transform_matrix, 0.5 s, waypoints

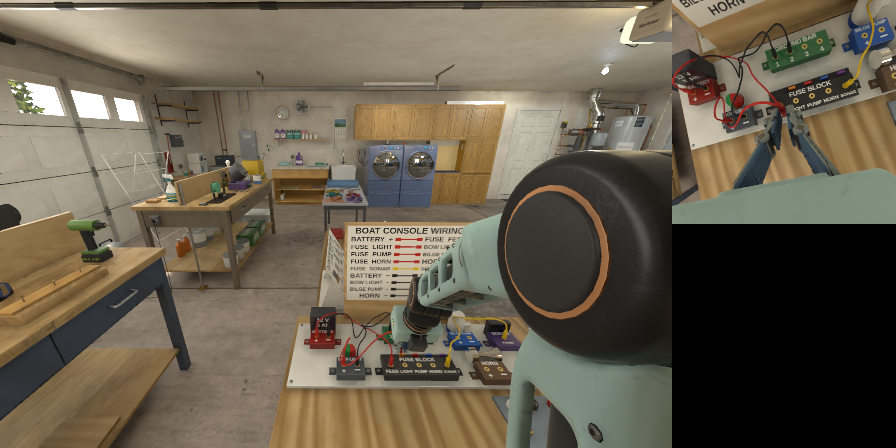R 507 -38 155, 45 -2 -89, -4 -100 0, 11. Base. Camera 13 136 681, 94 1 -34, 1 -100 0
matrix: 0.894 -0.042 0.446 0.507 -0.039 -0.999 -0.015 -0.038 0.446 -0.004 -0.895 0.155; gripper: 0.011
base: 0.000 0.000 0.000

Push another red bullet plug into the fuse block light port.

matrix: 0.811 -0.012 0.585 0.526 -0.007 -1.000 -0.010 -0.063 0.585 0.003 -0.811 0.125; gripper: 0.000
